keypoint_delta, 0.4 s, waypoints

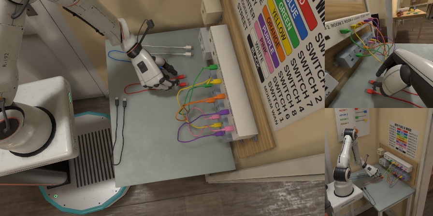R 42 846 426, 66 73 15, 18 3 -98, 8, tips 21 45 176, 22 87 178, 9 62 105, -14 57 94, -30 55 84. Camera 920, -1 95 32, 100 1 0

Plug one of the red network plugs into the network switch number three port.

R513546501504501484500500493t500500500i500501500m500500500r500500499l500500500
